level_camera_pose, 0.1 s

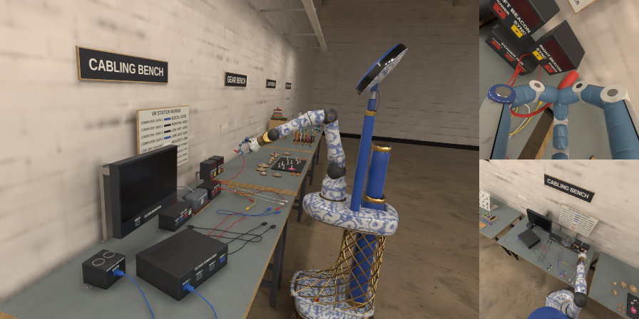R 21 402 1779, -78 54 32, 12 -38 92, 0, tips 0 -8 134, 5 3 132, -6 6 135. Base. Camera 702, 1 24 97, 100 -6 0
R505601695422554532512462592000t500500500i500500500m500500500 B500500500

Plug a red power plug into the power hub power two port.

R504605693424556531510463592015t500518484i480489480m523484475
